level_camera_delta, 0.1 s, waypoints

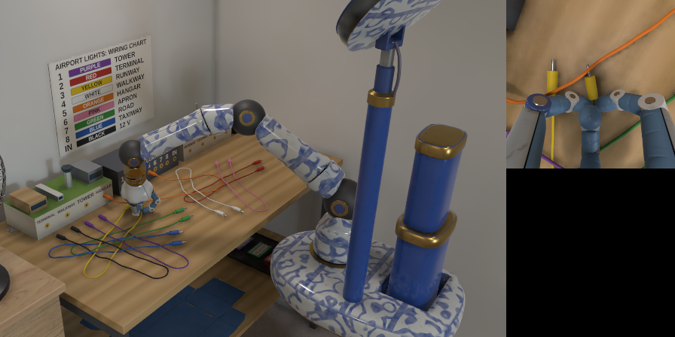R -303 960 1520, -2 95 31, 80 20 -57, 10, tips 0 -5 131, 10 9 131, 17 -10 95. Base. Camera 960, 2 46 89, 100 -4 0

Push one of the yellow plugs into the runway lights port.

R500499500500499500490t500505496i498496498m500500500 B500500500
